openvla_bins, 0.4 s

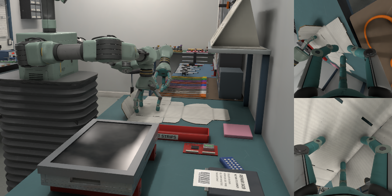R -8 44 1433, -2 97 24, -98 -7 17, 99, tips 0 -58 147, 50 29 147, -49 29 147. L 81 -57 1689, -13 89 -43, 13 44 89, 27, tips 0 21 147, 19 -11 147, -18 -10 146. Base. Camera 404, 1 -97 -24

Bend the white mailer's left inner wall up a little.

128 128 128 127 129 129 183 128 128 128 128 129 127 128 128 128 127 146 126 128 128 128 49 128 128 128 128 128 128 128 128 128 128 128 128
